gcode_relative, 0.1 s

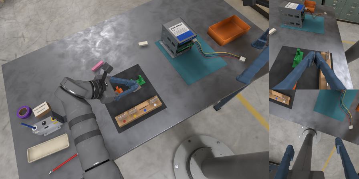R 327 -94 306, 0 0 -100, 19 -98 0, 124. L 599 135 133, -26 -75 -61, -95 32 0, 0. Camera 358 313 709, 35 -26 -90, -72 -69 -8

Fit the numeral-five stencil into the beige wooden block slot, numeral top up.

T2 G91 G1 X-17.5 Y4.7 Z-9.2 A0.9 B-0.4 C0.5 S0.4
